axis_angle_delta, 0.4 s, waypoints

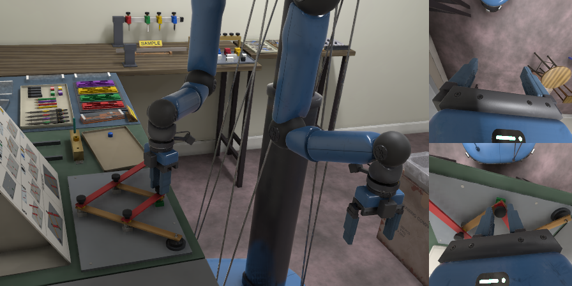R 350 -1 869, 1 0 -100, -14 99 0, 31. L 80 498 938, 0 0 -100, -94 34 0, 94. Base. Camera 925 1015 1604, -53 -72 -45, -82 56 7

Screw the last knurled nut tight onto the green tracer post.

right position: 0.0 0.0 0.0; rotation: -0.01 0.00 1.00 50.9
left position: 0.0 0.0 0.0
base: 0.0 0.0 0.0
